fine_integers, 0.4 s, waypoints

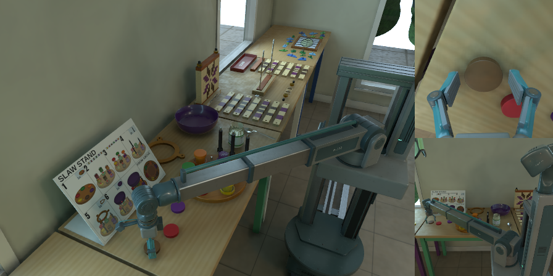R 784 -588 18, 0 0 -100, -81 -59 0, 74. Base. Camera 1331 -120 971, -74 -35 -58, -43 91 0
78401,-58818,1761,28014,-14187,-37,7434,0,0,0

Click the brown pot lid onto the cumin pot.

78402,-58826,1440,28013,-14186,-25,4630,10,0,0
